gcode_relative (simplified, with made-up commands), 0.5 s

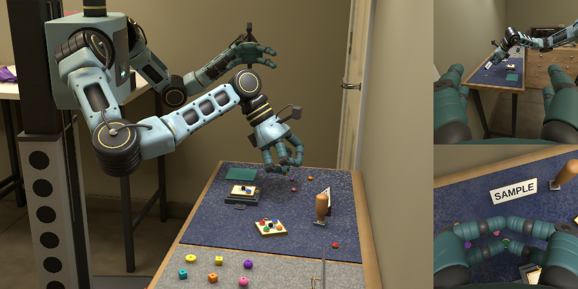R 556 -359 55, 53 -27 -81, -46 -89 -1, 0, tips 19 -7 108, 19 7 108, -19 9 109, -19 -9 109. L 482 89 227, -1 -100 -7, -100 2 -4, 112, tips 19 66 131, 19 -66 131, -19 -66 131, -19 66 131. Camera 389 -1342 467, -1 94 -33, 100 1 0

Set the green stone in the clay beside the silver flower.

T1 G91 G1 X-81.3 Y-9.5 Z-5.9 A0.0 B0.1 C-6.4 S0.5
